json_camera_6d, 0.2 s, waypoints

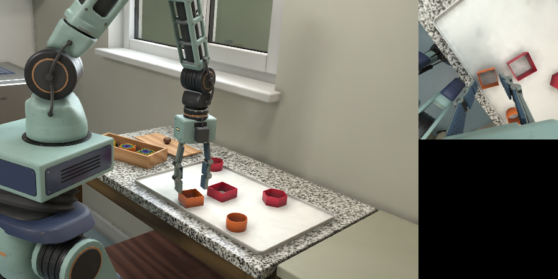R -46 114 1240, -7 95 31, 89 -8 45, 62. Base. Camera 557, 6 -95 -31
{"arm": {"position": [-0.046, 0.114, 1.240], "rotation": [-0.447, -0.302, 0.842, 0.892, -0.080, 0.445], "gripper": 0.062}, "base": [0.000, 0.000, 0.000]}

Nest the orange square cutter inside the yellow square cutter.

{"arm": {"position": [-0.048, 0.122, 1.243], "rotation": [-0.447, -0.302, 0.842, 0.892, -0.080, 0.444], "gripper": 0.062}, "base": [0.000, 0.000, 0.000]}
